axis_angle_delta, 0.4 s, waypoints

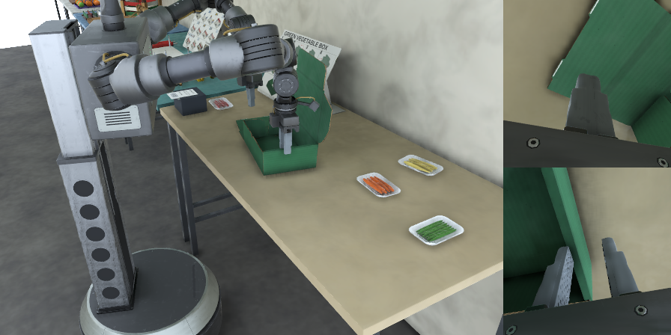R 517 -179 916, 0 1 -100, 11 -99 -1, 31. L 472 244 902, 3 -10 -99, 43 -90 10, 0. Base. Camera 269 -1344 1517, 11 86 -49, 99 -14 -3

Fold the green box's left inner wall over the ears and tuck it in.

right position: 0.1 -0.1 -0.8; rotation: -0.99 -0.01 -0.12 0.7; gripper: 3.0
left position: 0.1 3.6 -3.1; rotation: -0.15 -0.08 -0.99 17.5
base: 0.0 0.0 0.0
